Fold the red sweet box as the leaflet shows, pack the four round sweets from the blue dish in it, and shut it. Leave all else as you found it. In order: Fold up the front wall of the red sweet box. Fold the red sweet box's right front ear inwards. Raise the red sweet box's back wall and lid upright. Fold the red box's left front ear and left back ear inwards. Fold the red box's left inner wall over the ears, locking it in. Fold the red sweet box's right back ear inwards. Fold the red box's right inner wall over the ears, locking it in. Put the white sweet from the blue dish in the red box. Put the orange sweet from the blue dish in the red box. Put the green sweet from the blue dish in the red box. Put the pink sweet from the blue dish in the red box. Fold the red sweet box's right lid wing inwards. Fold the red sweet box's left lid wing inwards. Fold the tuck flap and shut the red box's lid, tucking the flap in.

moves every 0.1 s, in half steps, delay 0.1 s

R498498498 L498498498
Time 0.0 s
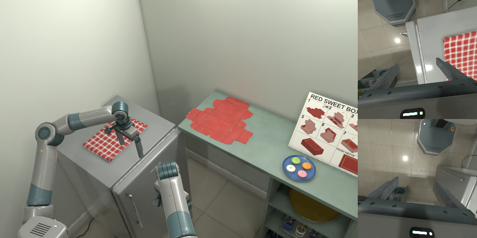C544 R474781409500600500424500566128e485730327 L416801511500600500424500565128e333748495

R498494498 L498494498
R498486498e501490504 L498486498e506490501
R498472500e501476504 L498472498e504476501
R498458500e501458504 L498456498e504460501
R498444500e501448506 L498444498e506450501
R498430498e499442506 L498430500e506442499
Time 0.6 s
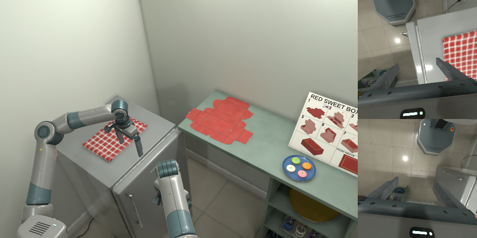C544 R474778409500600500424500565128e485727327 L416797511500600500424500565128e333745495

R498432498e501442506 L498432500e506442499
R498432498e499442506 L498432500e506442499
R498440498e501444504 L498440498e506446501
R498440500e501444504 L498440498e506446501
R498442500e501444504 L498442498e506446501
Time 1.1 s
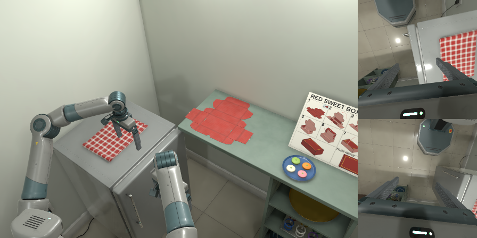C544 R474765409500600500424500565128e484716327 L416785511500600500424500565128e333733495

R498444500e503444505 L498444498e504446501
R498442498e503444505 L498442500e504444501
R498442498e503444505 L498442500e504444501
R498440498e501442504 L498438500e506444501
R497442497e501442504 L498440498e504444501
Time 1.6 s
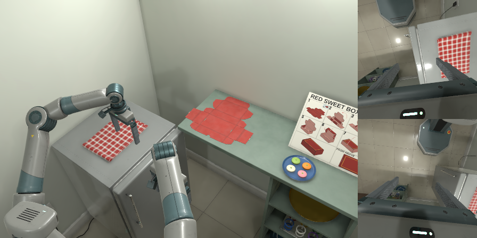C544 R474754409500600500424500565128e484704327 L416774511500600500424500565128e333722495

R497438497e501442504 L498438498e506444501
R497440497e501442504 L498440498e506444501
R498440498e501444504 L498442498e506444501
R498446500e503446505 L498446498e504446501
R498454500e505448505 L498454498e503450505
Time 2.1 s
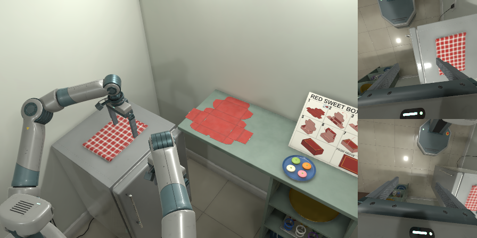C544 R474743409500600500424500565128e484693327 L416762511500600500424500565128e333710495

R498468500e505460503 L498466498e503462505
hold
L498492500
hold
R498496498
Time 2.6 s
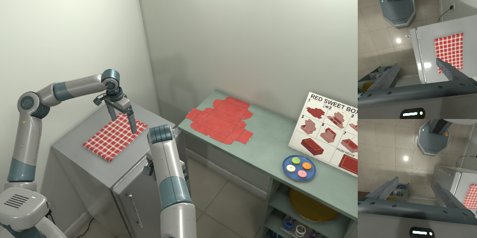C544 R474737409500600500424500565128e485686327 L416756511500600500424500565128e333703495

hold
hold
B501500500
B505498501
B511494501
B518490502
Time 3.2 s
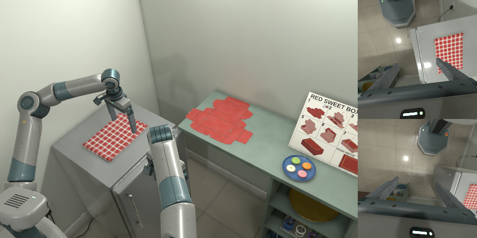C544 R474737410500600500424500565128e485686327 L416756511500600500424500565128e333703496

B525487503
B532485503
B538482504
B542479505
B547477506
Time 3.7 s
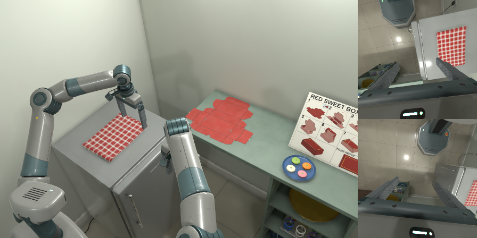C544 R488737417500600500424500565128e500686335 L429756518500600500424500565128e347703502

B551475505
B555473505
B558471506
B560471507
B561470507
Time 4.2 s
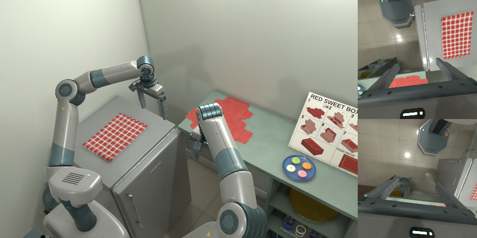C544 R514737431500600500422500563128e528686349 L453756531500600500422500563128e371703513

B561470507
B561470507
B560471506
B558471506
B555473506
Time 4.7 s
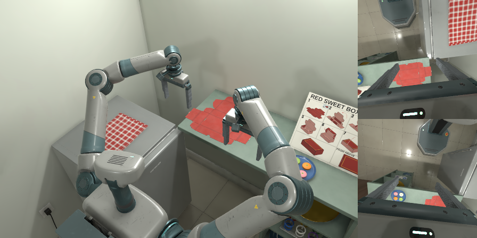C544 R545737449500600500421500561128e560686367 L481756548500600500421500561128e399703527

B552475506
B548477505
B543478505
B537481504
B531484503
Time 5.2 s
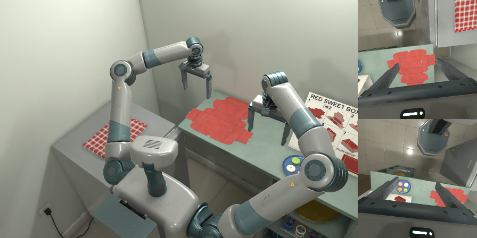C544 R570737465500600500420500560128e587685383 L504756562500600500420500559128e422703540

B526488502
B519491502
B512494502
B505497501
hold
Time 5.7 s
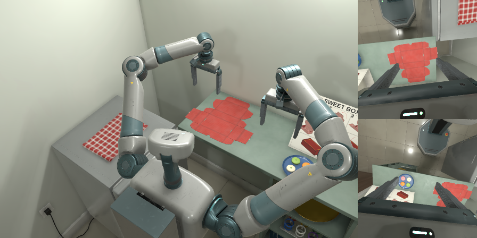C544 R581737472500600500419500559128e599685390 L515756568499600500419500559128e433703546

hold
hold
hold
hold
hold
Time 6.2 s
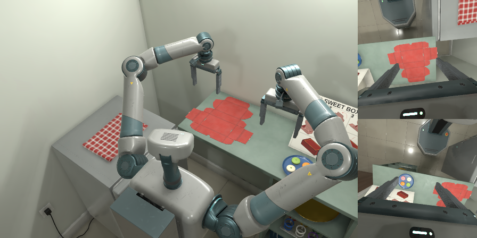C544 R581737472500600500419500559128e599686390 L515756568500600500419500559128e434703546

hold
hold
R472512525502506502496 L496520507492488498482
R450528553501512504493e484490556 L499542516484476497463
R426540576501518506500e475486576 L497562524476466497500
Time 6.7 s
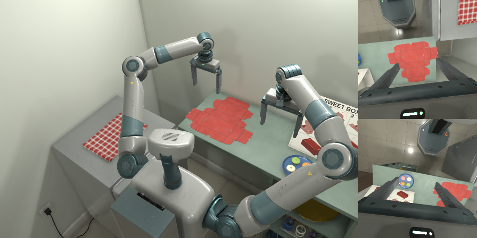C544 R581737472500600500419500559124e599685391 L515756568500600500419500558113e434703546

R418544586500520508496e469486585 L496570528474462496482
R418544585502520509500e472490584 L494572525474460496500
R421544579504520509496e472494580 L498570520474458496482
R425544574504520509500e473498578 L501568516475458494500
R427544572504520509496e473500576 L501566515475460494482
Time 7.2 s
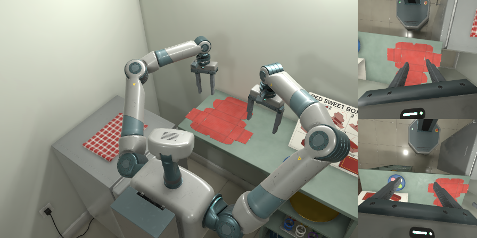C544 R566745488495600501428496569113e594683406 L514770574504599483407510535055e433713552

R432546569502522509500e474504574 L501568513475460494500
R434546568502522509497e474506572 L501568513474460496481
R437546564502520509500e475508568 L502566511474460496500
R440546561504520509496e475508566 L502564509474460496482
R443544557504520509500e476510562 L505562507475460494500
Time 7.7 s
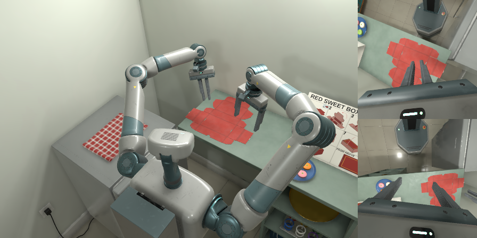C544 R553755502490599503439491578106e588683420 L515783577513594469402516506018e431723557

R445544554504520509496e479512559 L505562505475460494500
R448544552504520509500e479514559 L505562505474460496500
R447546554504522509493e477516558 L505560503474460496500
R439558563504526511500e473520568 L506558501474460496500e476564517
R431572571503532513492e469526575 L504556501475460494500e470570516
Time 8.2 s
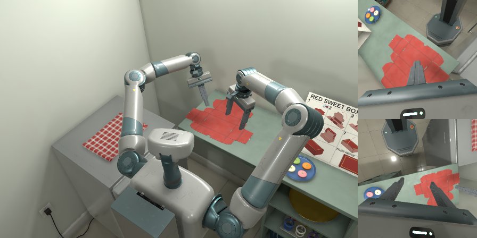C544 R542764514485599507451487586091e583684431 L516796578526587458404517477000e426732560

R426582576505538515500e466528581 L506554501475460494500
R429588575504540517493e467532577 L506552501475460494500
R436586568504542517500 L506548499474460496500e469564510
R442586559504542517500 L507546497474460496500e462568506
R450582551506542518500 L507542497474460496500e460566504
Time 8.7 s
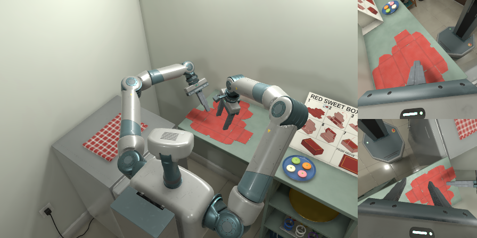C544 R529779529478597513474481595076e576688445 L517807579541578452415514449000e419744563

R455582546506540518500 L506540499475458494500e460564504
R463578539506540518500 L506534499475460494500e463562502
R468576534504540517500 L506530499475460494500e463556500
R473574529505542515500 L504524499478468497500e472544498
R478572526505542515500 L502520498484476497500e482536500
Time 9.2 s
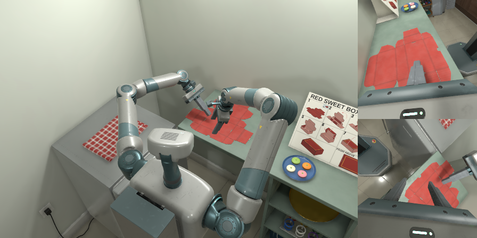C544 R520795538472593523503477597076e571693454 L518815579556568453432505427000e411756563

R483568521505542515500 Le492526500
R486564515504540517500
R491560512504540517500 L501500496500498500500
R494556509504540517500 L503498497
R496550507505542515500
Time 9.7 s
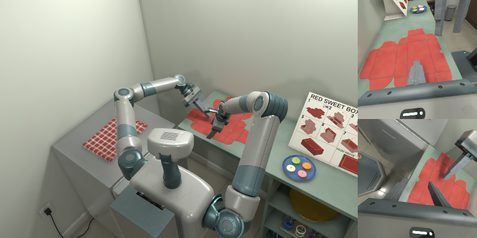C544 R516809543469589533533477592076e566696460 L518818579561564454440500420000e407760563

R497544505505540515500
R499536504504532511500
R502528500504524509500
hold
R500508498
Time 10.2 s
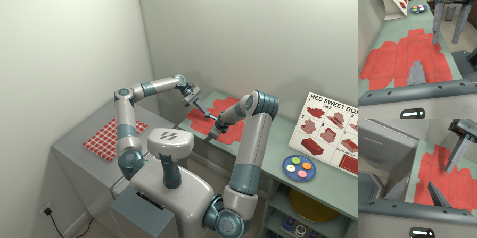C544 R516818545471585543556479580076e559697464 L519818579561564454440500420000e407760563

hold
hold
hold
hold
hold
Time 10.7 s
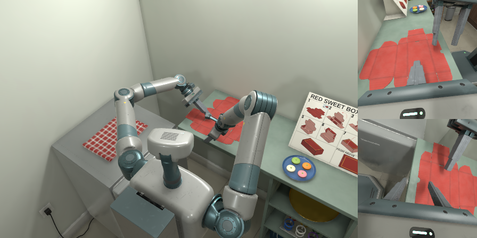C544 R516819545471585544558479578076e558697464 L519818579561564454440500420000e407760563

hold
R501496494 L499496496
L499496494
hold
hold
L501496496
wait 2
R502516498 L502498498
R502534498 L504498499
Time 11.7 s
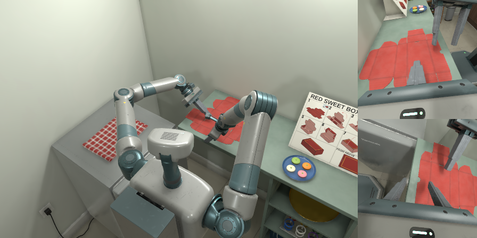C544 R516819544471585544558479578076e559697464 L519818579561564454440500420000e407760562

R502544498
R501538496 L499500494
R491524484 L476498462
R481510467500500500500 L453498433
R469508452 L451496432
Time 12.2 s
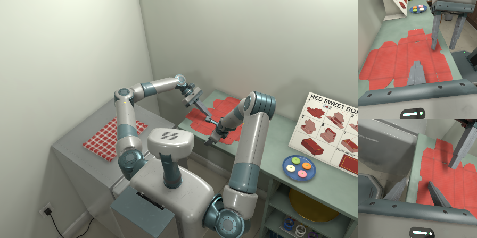C544 R516825545471584545558479578077e558700467 L519818578561564454440500420000e406760562

R463508445 L467496454
R463506445
R468504450
R476494462 L503506497
R483484474 L500510498
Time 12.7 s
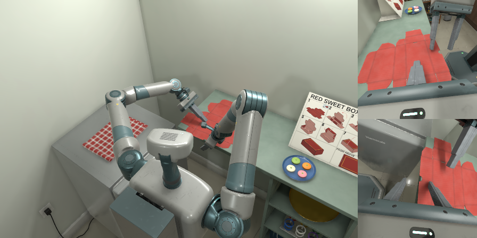C544 R510825536472584546558477578077e550696466 L512818570561564455440500420000e397760560

R491482486 L498510498
hold
hold
hold
hold
